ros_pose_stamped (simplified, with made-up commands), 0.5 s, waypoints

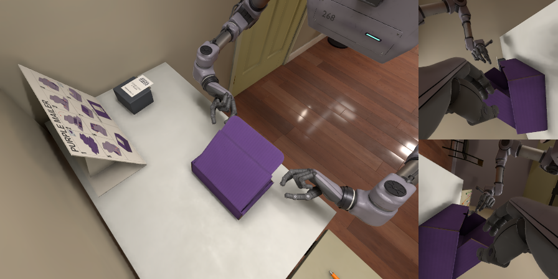R 356 -160 135, 77 55 -32, -48 83 28, 32, tips 15 23 124, 23 70 125, 5 70 125, -11 40 66, -27 38 59. L 381 150 123, 77 -52 -36, 47 85 -23, 21, tips 15 -29 124, 22 -66 125, 5 -64 125, -11 -41 66, -27 -38 59. Base. Camera 718 121 746, -39 -35 -85, -72 69 4
right_pose: {position: {x: 0.3555, y: -0.1597, z: 0.1345}, orientation: {x: -0.128, y: 0.803, z: 0.260, w: 0.521}}
right_gripper: {position: 0.0322}
right_thumb: {thumb_x: 0.0149, thumb_y: 0.0232, thumb_z: 0.1242}
right_index: {index_x: 0.0226, index_y: 0.0705, index_z: 0.1253}
right_middle: {middle_x: 0.0050, middle_y: 0.0704, middle_z: 0.1253}
right_ring: {ring_x: -0.0113, ring_y: 0.0402, ring_z: 0.0661}
right_little: {little_x: -0.0271, little_y: 0.0377, little_z: 0.0591}
left_pose: {position: {x: 0.3812, y: 0.1496, z: 0.1229}, orientation: {x: 0.142, y: 0.813, z: -0.229, w: 0.516}}
left_gripper: {position: 0.0211}
left_thumb: {thumb_x: 0.0153, thumb_y: -0.0286, thumb_z: 0.1240}
left_index: {index_x: 0.0221, index_y: -0.0656, index_z: 0.1251}
left_middle: {middle_x: 0.0050, middle_y: -0.0637, middle_z: 0.1254}
left_ring: {ring_x: -0.0113, ring_y: -0.0405, ring_z: 0.0659}
left_little: {little_x: -0.0271, little_y: -0.0377, little_z: 0.0593}
base: {forward: 0.0000, left: 0.0000, turn_left: 0.000}

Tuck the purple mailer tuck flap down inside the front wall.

right_pose: {position: {x: 0.3456, y: -0.1564, z: 0.1722}, orientation: {x: -0.070, y: 0.839, z: 0.369, w: 0.393}}
right_gripper: {position: 0.0329}
right_thumb: {thumb_x: 0.0150, thumb_y: 0.0229, thumb_z: 0.1242}
right_index: {index_x: 0.0226, index_y: 0.0713, index_z: 0.1253}
right_middle: {middle_x: 0.0050, middle_y: 0.0712, middle_z: 0.1253}
right_ring: {ring_x: -0.0115, ring_y: 0.0402, ring_z: 0.0662}
right_little: {little_x: -0.0274, little_y: 0.0378, little_z: 0.0586}
left_pose: {position: {x: 0.4400, y: 0.1583, z: 0.1240}, orientation: {x: 0.091, y: 0.894, z: -0.243, w: 0.366}}
left_gripper: {position: 0.0084}
left_thumb: {thumb_x: 0.0153, thumb_y: -0.0340, thumb_z: 0.1241}
left_index: {index_x: 0.0218, index_y: -0.0580, index_z: 0.1251}
left_middle: {middle_x: 0.0050, middle_y: -0.0542, middle_z: 0.1254}
left_ring: {ring_x: -0.0115, ring_y: -0.0405, ring_z: 0.0660}
left_little: {little_x: -0.0272, little_y: -0.0380, little_z: 0.0596}
